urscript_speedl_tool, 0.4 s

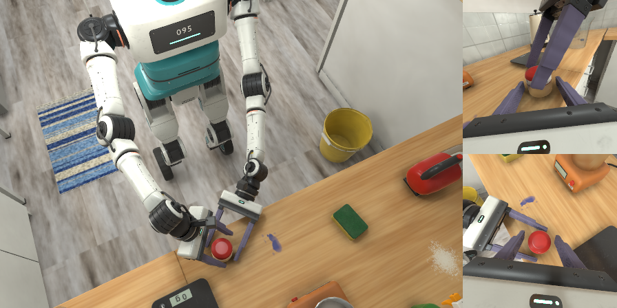R -8 987 189, 52 85 -11, -21 0 -98, 81. L -15 1028 193, -39 27 -88, -91 0 41, 84. Camera 1047, 1 90 45, 100 -1 0

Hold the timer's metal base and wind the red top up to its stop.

speedl(in_tool([0.000, -0.001, 0.000, 0.00, 0.00, 0.00]), a=5) # right
rq_move(166) # right
speedl(in_tool([0.000, 0.000, 0.000, 0.00, 0.00, 0.00]), a=5) # left
rq_move(159) # left
